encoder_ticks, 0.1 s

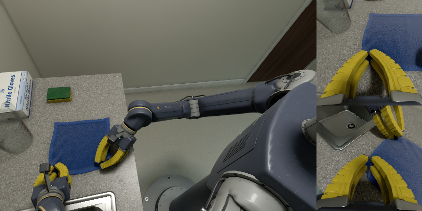R joints 34 1 -58 108 -155 82 -39, 417 258 931, 2 80 -60, 100 -1 1, 6. L joints -5 63 -8 124 -140 52 -4, 518 380 930, 69 -35 -64, -46 -89 1, 3. Camera 194 360 1662, 27 -51 -82, -76 -63 15
2439,2063,1385,3274,284,2986,1606,6,1989,2768,1962,3464,455,2641,2000,3

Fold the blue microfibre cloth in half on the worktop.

2440,2062,1384,3269,286,2989,1606,7,1990,2765,1959,3462,450,2640,1999,5
